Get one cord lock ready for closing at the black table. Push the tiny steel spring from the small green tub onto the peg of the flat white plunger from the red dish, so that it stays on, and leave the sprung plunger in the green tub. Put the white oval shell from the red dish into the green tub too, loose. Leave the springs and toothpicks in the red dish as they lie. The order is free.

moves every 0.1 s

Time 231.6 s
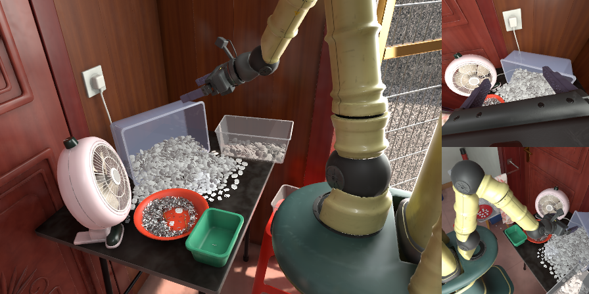C530 R477578467415543530530494595110e551495402

hold
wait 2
Re498497503
hold
R500501500e497495507
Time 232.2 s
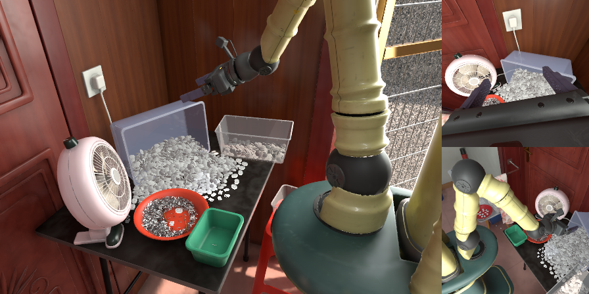C530 R477577467415543530530494595110e551494403

Re496493509
Re496492510
Re495492510
Re494491511
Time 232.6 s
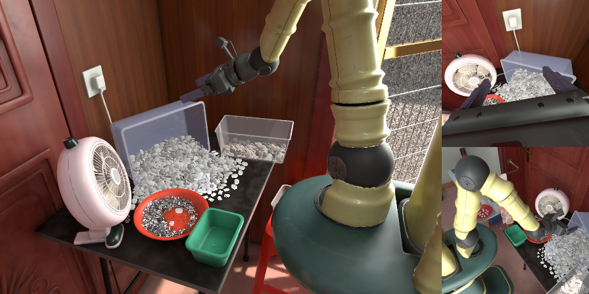C530 R477578467415543530530494595110e549490407

Re494490512
Re494490514
Re493490515
Re492490516
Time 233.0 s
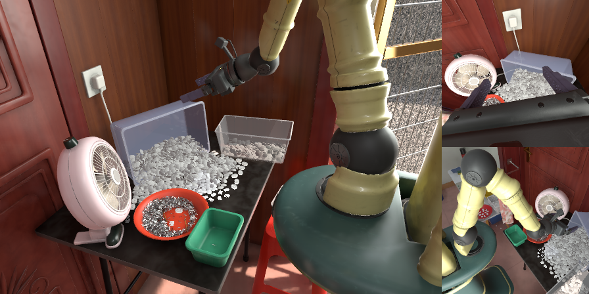C530 R477578467415543530530494595110e547486413

Re491490516
Re491490517
Re491491518
Re490492518
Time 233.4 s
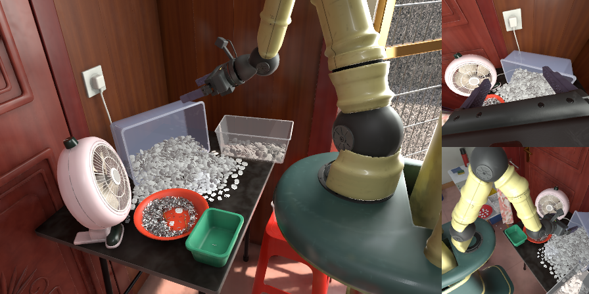C530 R477578467415543530530494595110e543481421

Re490492517
Re491493517
R500500499e491494517
Re491494517
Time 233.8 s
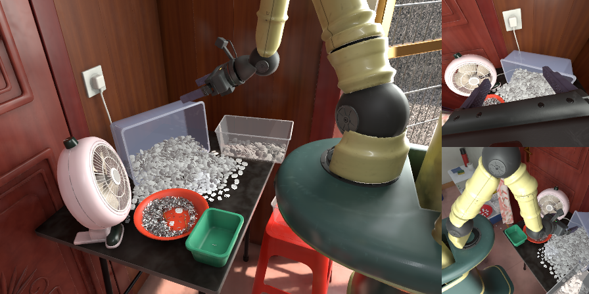C530 R477578467415543530530494595110e539478428

Re491495517
Re491496516
Re491496515
Re491497515
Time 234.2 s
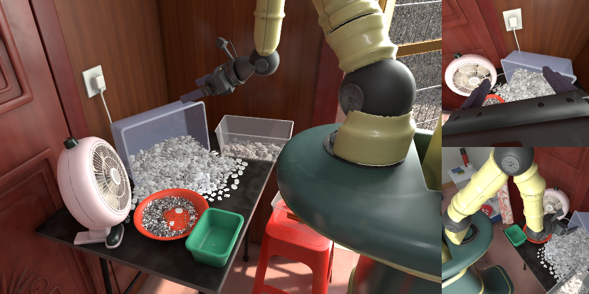C530 R477578467415543530530494595110e535476436

Re492497515
Re492497514
R501499500e492498514
Re493498514
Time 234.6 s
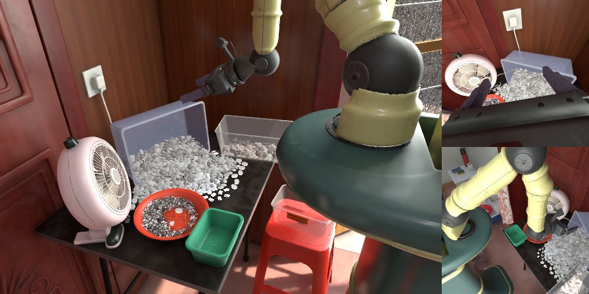C530 R477578467415543530530494595110e532475442

Re493499513
Re494499511
Re495499509
R500499499e496499507
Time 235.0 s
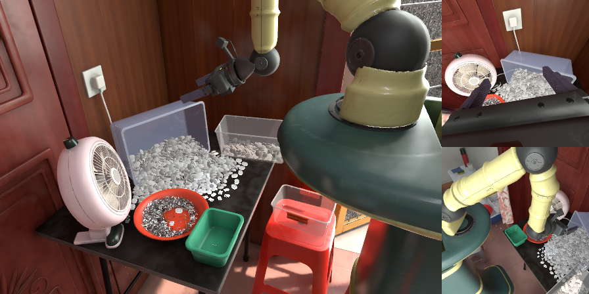C530 R477578467415543530530494595110e529475447

Re497499505
Re498500504
hold
Re499499502
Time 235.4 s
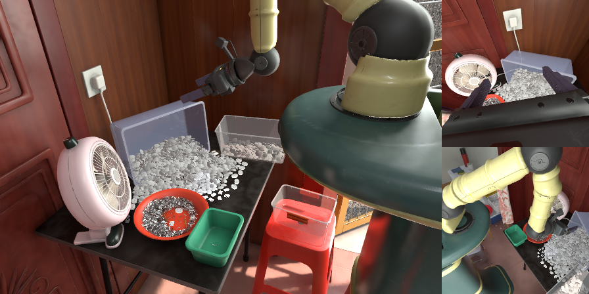C530 R477578466415543530530494595110e528474449

R500499500
hold
hold
hold
hold
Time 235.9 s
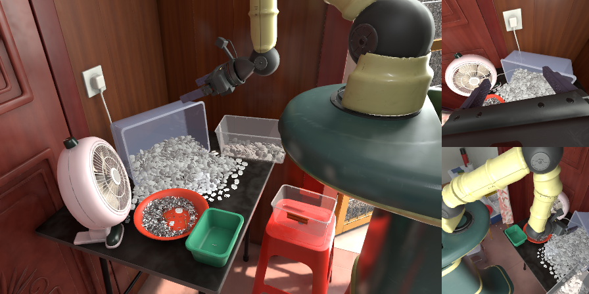C530 R477578467415543530530494595110e528474449

R500501498499499500500
R500504493497498499500
R500508488494497498500
R500511482492496497500
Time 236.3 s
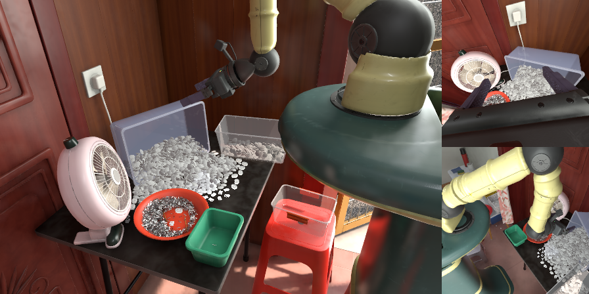C530 R477580463415546524527500596110e528475450

R501514478490495496500
R503516473488494495500
R505519468486493493500
R508521463484491491500
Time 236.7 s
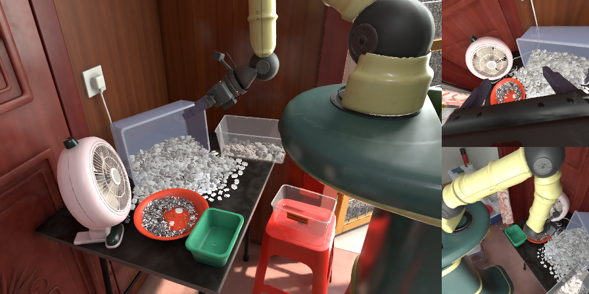C530 R478588450418556506518517597110e527477451

R511522460483491489500
R515522457483490488500
R520523455484489486500
R526523455484489483500
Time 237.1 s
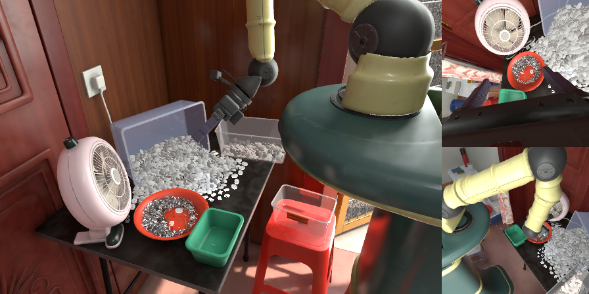C530 R485599430431569478509539592110e525480452

R531522456485489482500e495508503
R535521458487489480500e497509504
R540520462489489479500e496510504
R543519468492488479500e495510503
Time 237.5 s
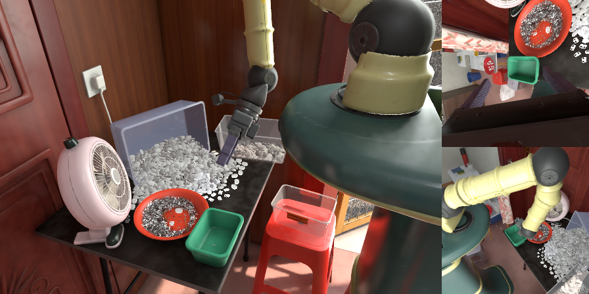C530 R499607414455578456509553585110e524484454

R545518474495488478500e495511502
R545518481499488478500e495511502
R544517489503488480500e494511502
R541517496506489482500e494512502
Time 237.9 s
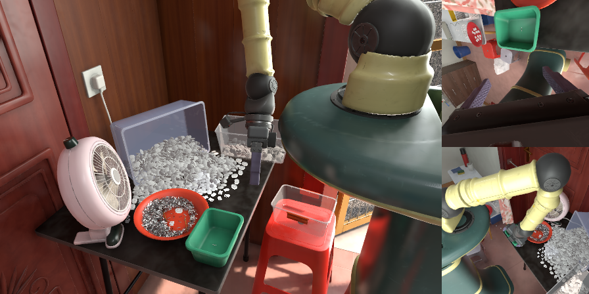C530 R520616405494586449511551585110e522490455

R536517503509490484500e493512501
R529517510512491488500
R521517515514492492500e491511500
R513516518515493495500e490511499
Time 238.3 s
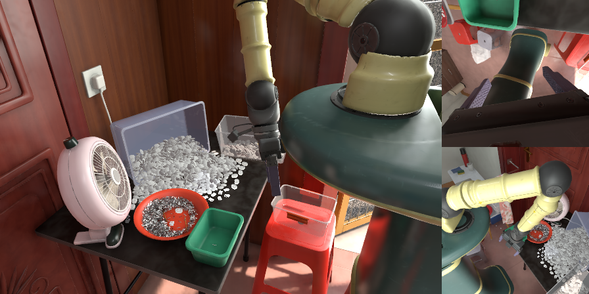C530 R532624409514593466506534594110e520495457

R503516521517494499500e493512500
R495515520516496503500e495513501
R487513518515497507500e495512501
R480511516514499510500e496512501
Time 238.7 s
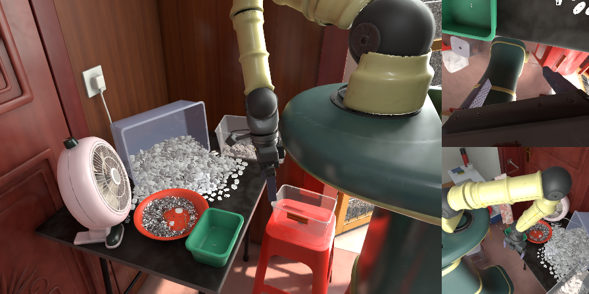C530 R530629417511599487500513599110e518500457

R474508514513501512500e497510502
R470505511511502514500e497511501
R467503507508502516500e498510502
R466500503506503518500e499512502
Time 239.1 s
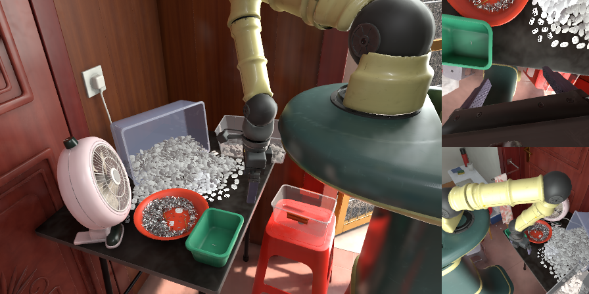C530 R515632423488599505502495600110e516505457

R467497500504504518500e498511501
R468494497502504517500e498508501
R469492496501504516500e500509501
R472491495500504516500e500508502
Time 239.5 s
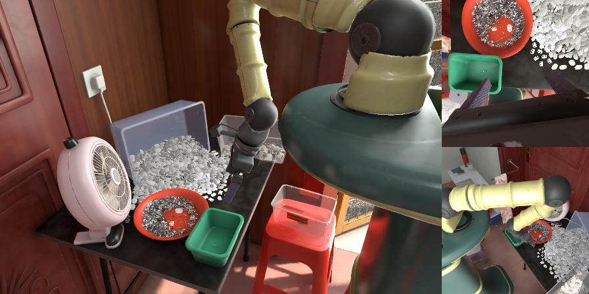C530 R501630422464593510510493599110e515509457

R476491495499503515500e498506501
R479491494498503513500e499506501
R483492494498503510500e500506501
R487493495498502508500e500504501
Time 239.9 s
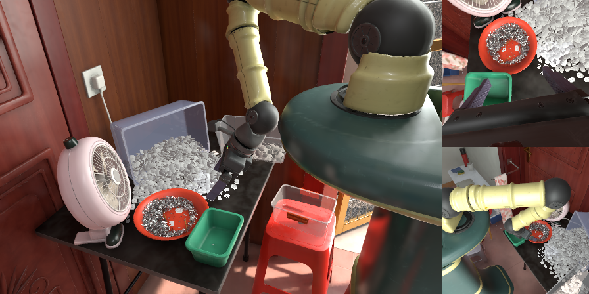C530 R493626420449586510515497599110e514512457

R490494497498501507500e501503501
R493496498499501505500e500502501
R497498499
hold
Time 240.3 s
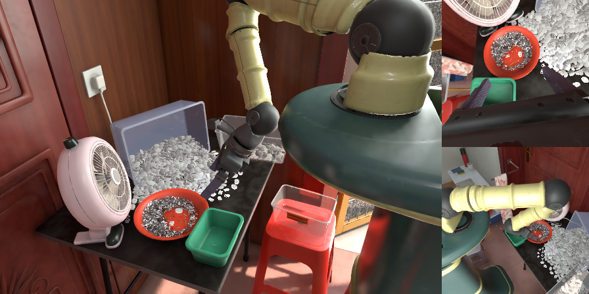C530 R489624419443582510517500599110e514513458

hold
R482513506500501502460
R464526512500503503460
R458531514500504503460e486523493
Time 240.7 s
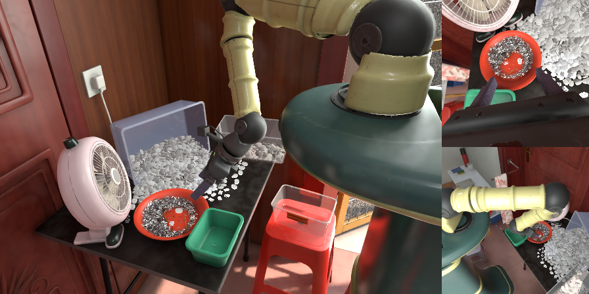C530 R479632423441580512520500598072e512517457

R459529514501503504460e486524492
R463529513501503504460
R468530511501503503476
R480529507
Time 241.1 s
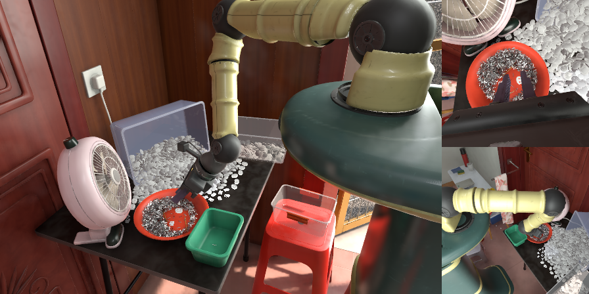C530 R464645428438577515524500597023e507529454

R492525502
R499516500
R500508500
R500503501
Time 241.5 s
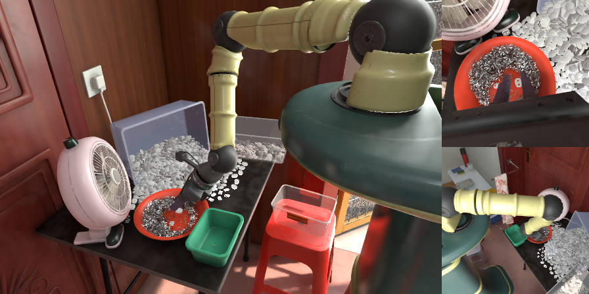C530 R463652428438577515524500597023e507536453

hold
R501500500
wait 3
R501500500
R502502500
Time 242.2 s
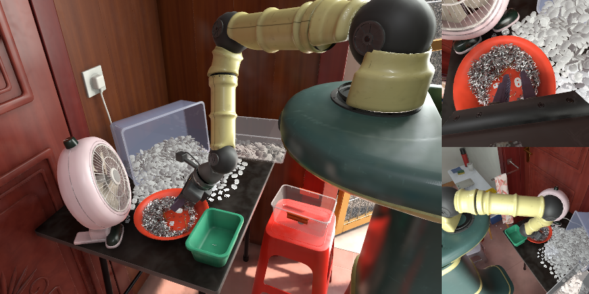C530 R463652428438577515524500597023e507537453

R503503500e500503500
R503504500500499501500e500504500
R502504499
R501504500
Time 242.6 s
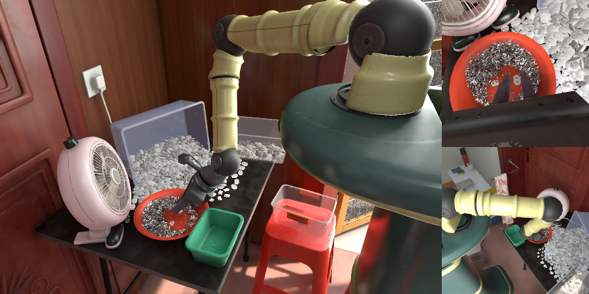C530 R464654428437576515523500597023e508538453

R500505500
R500505500
R500504500
R500502500
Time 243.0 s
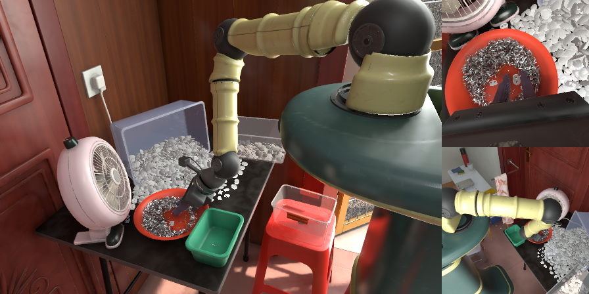C530 R464656428437576515523500597022e508540453

R500502500
R500502500
R500500500
hold
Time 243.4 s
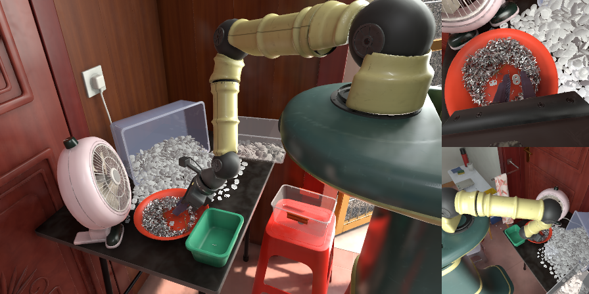C530 R464656428437576515523500597022e508541453

hold
hold
hold
hold
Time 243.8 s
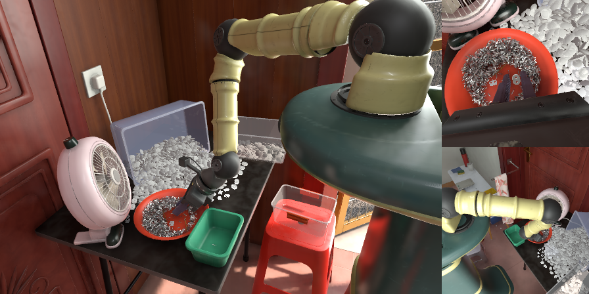C530 R464656428437576515523500597022e508541453

R500500500500500500497
R500499500
hold
R500499500500500500497
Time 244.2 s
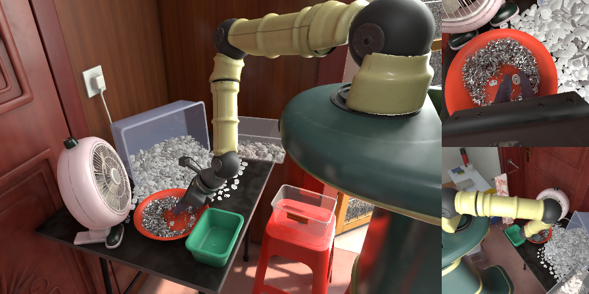C530 R464656428437576515523500597016e508541453

hold
R500500500500500500497
hold
R500500500500500500497
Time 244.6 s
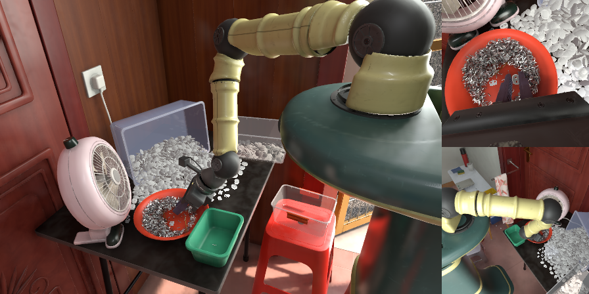C530 R464656428437576515523500597015e508540453

hold
hold
hold
hold
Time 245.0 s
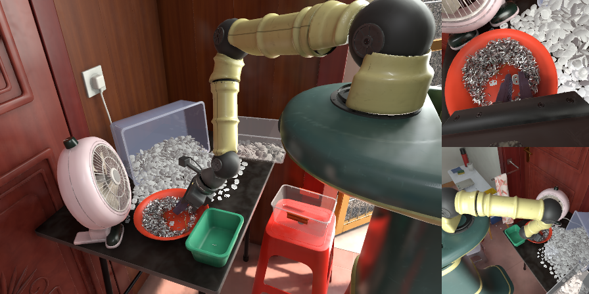C530 R464656428437576515523500597015e508540453

hold
hold
hold
hold
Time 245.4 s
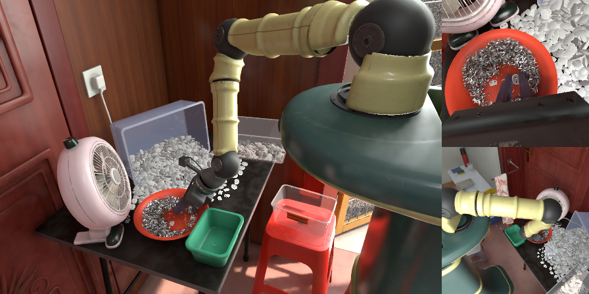C530 R464656428437576515523500597015e508540453

hold
hold
R500484499499502498500
R501470497499504497500
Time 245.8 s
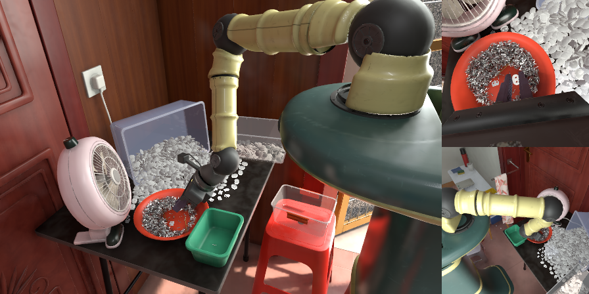C530 R464651428439578516525500597015e508538453

R506468489499505497500
R512474479499505497500e488480492
R516479470499505497500e484489487
R520483463499505497500
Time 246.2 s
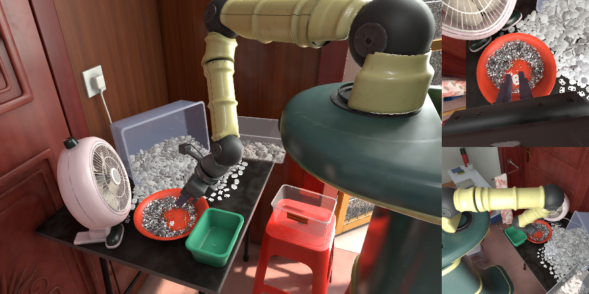C530 R469641420443580518531501595015e503528450

R522487459500505498500
R523490458500504498500
R523494458499504498500e482522480
R522499459499503498500
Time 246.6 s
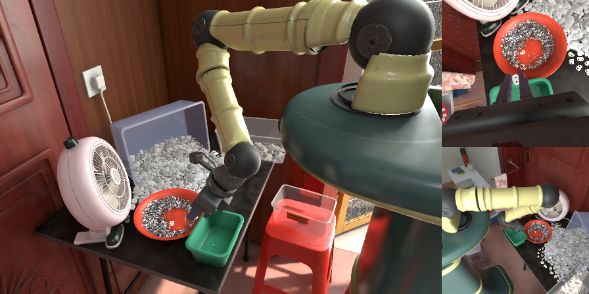C530 R478637401447582521538501593015e495534443

R518508465500502499500
R513517475
R507528487500501500500
R503535495
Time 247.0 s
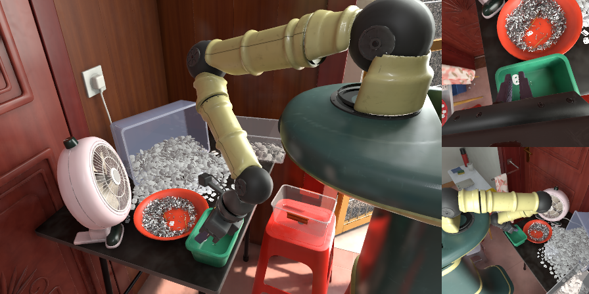C530 R484646389449583523540500592015e492549436

R501532499e503522493
R500524500
R500514500
R501507500
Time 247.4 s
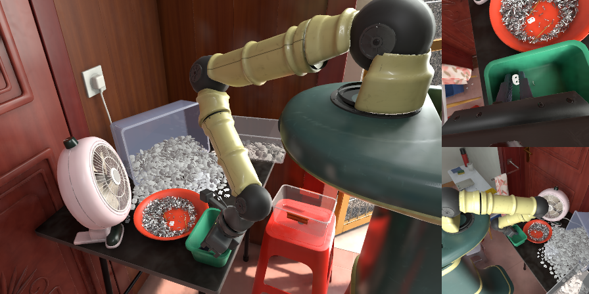C530 R484655389449583522540500592015e493557433

hold
R500501500500500500507
R500500500
hold
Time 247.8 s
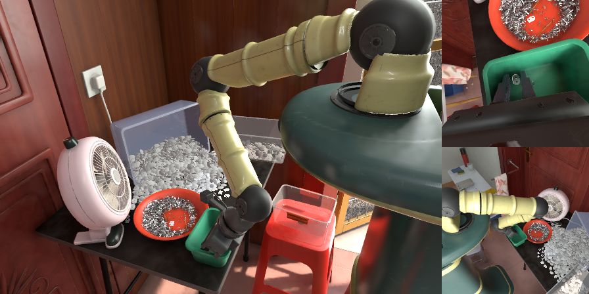C530 R484656389449583522540500592022e493558433

hold
hold
hold
hold
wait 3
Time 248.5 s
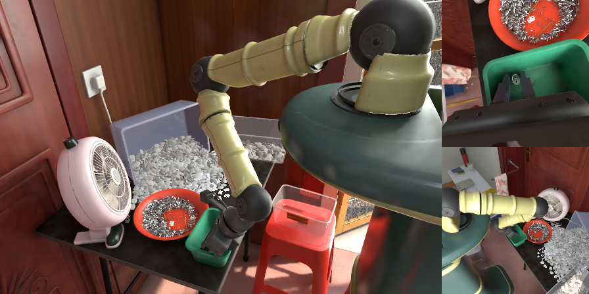C530 R484656389449583522540500592022e493558433

hold
R500479500499500499500
R499460501499501498500
R496458505e494462510
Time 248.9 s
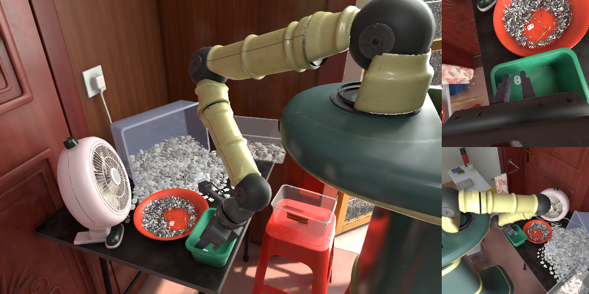C530 R484647390450584522541500591022e493551436

R491466509499501498500e496460509
R482479517498503496500
R475492526498504495500
R471503531498503495500
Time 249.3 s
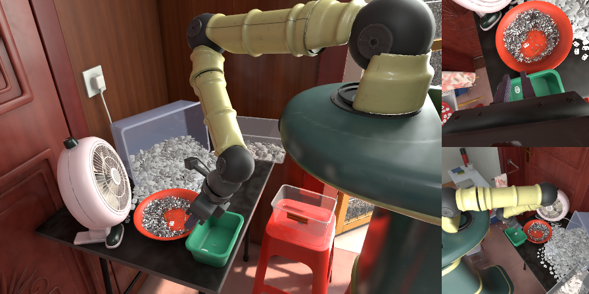C530 R477637397455587522544500590022e493534441

R470510531498502496500
R470515530498503496500
R471518530498503496500
R475521525499502497500
